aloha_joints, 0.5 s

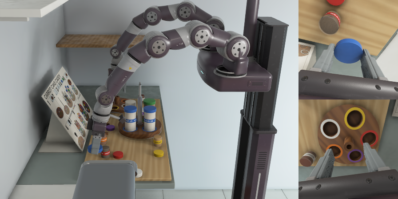R joints 12 61 27 54 0 38 67, 546 -295 109, 1 0 -100, 98 19 1, 65. L joints 11 71 19 52 3 27 -10, 605 290 87, 20 1 -98, -7 100 0, 58. Torso joints 888. Base. Camera 436 1548 798, -3 -93 -37, -100 3 1
[0.194, 1.234, 0.324, 0.906, 0.057, 0.470, -0.168, 0.62, 0.217, 1.061, 0.471, 0.945, -0.001, 0.655, 1.166, 0.69, 0.888, 0.000, 0.000, 0.000]

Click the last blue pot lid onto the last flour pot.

[-0.072, 1.035, 0.392, 1.068, -0.161, 0.504, 0.676, 0.52, 0.217, 1.060, 0.472, 0.945, -0.001, 0.654, 1.166, 0.69, 0.888, 0.000, 0.000, 0.000]
